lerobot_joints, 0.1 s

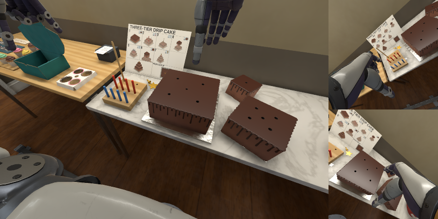R joints 124 10 -77 96 -92 103 -95, 447 62 380, 0 0 -100, 100 0 0, 96, tips 15 -12 123, 21 106 124, 4 106 125, -13 107 122, -28 104 102. L joints 51 106 0 111 110 -98 21, 327 445 397, 0 0 -100, -100 0 0, 72, tips 15 12 123, 15 -106 124, 6 -44 75, -10 -40 67, -22 -39 60. Torso joints 598. Base. Camera 123 32 508, 62 24 -75, 36 -93 0
{"right_j1.pos": 123.8, "right_j2.pos": 10.0, "right_j3.pos": -76.7, "right_j4.pos": 95.7, "right_j5.pos": -91.9, "right_j6.pos": 103.0, "right_j7.pos": -95.0, "right_grip.pos": 100, "right_thumb_x.pos": 14.9, "right_thumb_y.pos": -12.0, "right_thumb_z.pos": 123.1, "right_index_x.pos": 21.1, "right_index_y.pos": 105.6, "right_index_z.pos": 124.2, "right_middle_x.pos": 3.9, "right_middle_y.pos": 106.3, "right_middle_z.pos": 125.3, "right_ring_x.pos": -12.6, "right_ring_y.pos": 106.7, "right_ring_z.pos": 121.6, "right_little_x.pos": -28.2, "right_little_y.pos": 104.3, "right_little_z.pos": 102.2, "left_j1.pos": 51.2, "left_j2.pos": 105.8, "left_j3.pos": 0.1, "left_j4.pos": 111.5, "left_j5.pos": 109.7, "left_j6.pos": -97.6, "left_j7.pos": 20.9, "left_grip.pos": 75, "left_thumb_x.pos": 15.1, "left_thumb_y.pos": 12.3, "left_thumb_z.pos": 123.0, "left_index_x.pos": 15.4, "left_index_y.pos": -105.6, "left_index_z.pos": 123.8, "left_middle_x.pos": 6.1, "left_middle_y.pos": -43.7, "left_middle_z.pos": 74.6, "left_ring_x.pos": -9.7, "left_ring_y.pos": -40.1, "left_ring_z.pos": 66.6, "left_little_x.pos": -21.7, "left_little_y.pos": -39.1, "left_little_z.pos": 60.0, "t1.pos": 598.1, "forward.pos": 0.0, "left.pos": 0.0, "turn_left.pos": 0.0}

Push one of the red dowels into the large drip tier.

{"right_j1.pos": 123.7, "right_j2.pos": 10.8, "right_j3.pos": -76.5, "right_j4.pos": 96.3, "right_j5.pos": -91.9, "right_j6.pos": 103.0, "right_j7.pos": -94.9, "right_grip.pos": 100, "right_thumb_x.pos": 14.9, "right_thumb_y.pos": -12.0, "right_thumb_z.pos": 123.1, "right_index_x.pos": 21.1, "right_index_y.pos": 105.6, "right_index_z.pos": 124.3, "right_middle_x.pos": 3.9, "right_middle_y.pos": 106.3, "right_middle_z.pos": 125.3, "right_ring_x.pos": -12.6, "right_ring_y.pos": 106.7, "right_ring_z.pos": 121.6, "right_little_x.pos": -28.2, "right_little_y.pos": 104.3, "right_little_z.pos": 102.2, "left_j1.pos": 49.8, "left_j2.pos": 106.3, "left_j3.pos": 1.5, "left_j4.pos": 111.8, "left_j5.pos": 110.2, "left_j6.pos": -97.3, "left_j7.pos": 21.4, "left_grip.pos": 75, "left_thumb_x.pos": 15.0, "left_thumb_y.pos": 12.0, "left_thumb_z.pos": 123.1, "left_index_x.pos": 15.6, "left_index_y.pos": -105.7, "left_index_z.pos": 124.2, "left_middle_x.pos": 5.7, "left_middle_y.pos": -43.4, "left_middle_z.pos": 75.2, "left_ring_x.pos": -9.8, "left_ring_y.pos": -40.7, "left_ring_z.pos": 66.4, "left_little_x.pos": -21.3, "left_little_y.pos": -39.7, "left_little_z.pos": 60.8, "t1.pos": 598.1, "forward.pos": 1.2, "left.pos": 32.8, "turn_left.pos": 0.1}
